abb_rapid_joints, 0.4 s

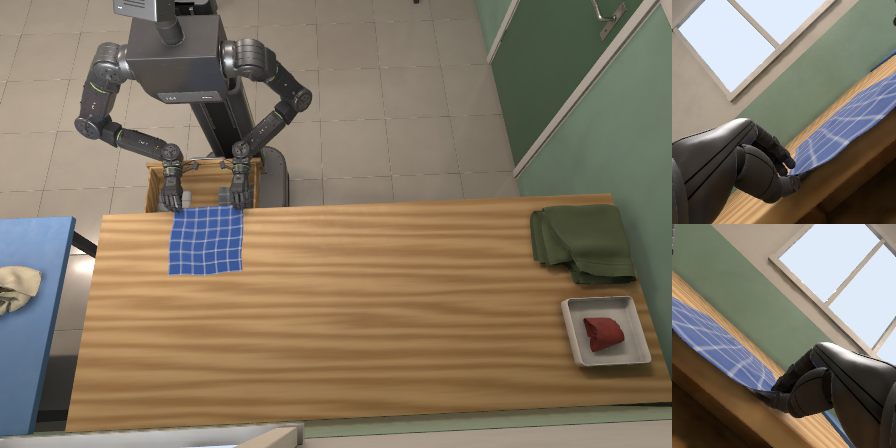R joints 5 41 -70 118 -67 -67 97, 392 -105 799, 69 3 -72, 72 4 69, 1, tips 13 33 105, 18 43 106, 4 48 105, -11 43 103, -24 44 92. L joints -19 27 -40 117 -76 -43 88, 393 104 799, 70 -4 -71, -71 4 -70, 8, tips 13 -26 104, 17 -47 105, 3 -46 106, -11 -43 102, -23 -45 92. Torso joints 724. Base. Camera 1063 432 2217, -38 2 -92, 5 100 0
T_ROB_R: MoveAbsJ [4.7,41.0,-69.8,117.6,-66.5,-66.9,96.7], vmax, fine, tool0;
T_ROB_R: g_MoveTo 0.6;
T_ROB_R: Set_thumb [12.6,32.7,104.9];
T_ROB_R: Set_index [17.7,43.3,105.8];
T_ROB_R: Set_middle [3.7,48.4,105.1];
T_ROB_R: Set_ring [-10.8,43.3,102.5];
T_ROB_R: Set_little [-23.7,44.4,92.2];
T_ROB_L: MoveAbsJ [-19.2,26.9,-40.0,117.3,-75.7,-42.7,87.5], vmax, fine, tool0;
T_ROB_L: g_MoveTo 7.5;
T_ROB_L: Set_thumb [12.7,-26.1,104.4];
T_ROB_L: Set_index [17.4,-46.8,105.5];
T_ROB_L: Set_middle [3.5,-45.7,105.6];
T_ROB_L: Set_ring [-10.9,-42.9,102.0];
T_ROB_L: Set_little [-23.2,-44.8,92.2];
Set_torso [723.7];
Set_base [0.0,0.0,0.0];

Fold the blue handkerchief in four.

T_ROB_R: g_MoveTo 0.0;
T_ROB_R: Set_thumb [12.4,40.8,104.3];
T_ROB_R: Set_index [17.6,38.3,104.0];
T_ROB_R: Set_middle [3.6,40.9,105.4];
T_ROB_R: Set_ring [-10.7,39.1,102.4];
T_ROB_R: Set_little [-23.6,39.9,92.2];
T_ROB_L: g_MoveTo 0.0;
T_ROB_L: Set_thumb [12.8,-33.3,104.3];
T_ROB_L: Set_index [17.4,-40.0,104.5];
T_ROB_L: Set_middle [3.5,-38.0,105.6];
T_ROB_L: Set_ring [-10.8,-38.4,102.5];
T_ROB_L: Set_little [-23.6,-40.2,92.1];
Set_base [0.2,0.0,0.0];
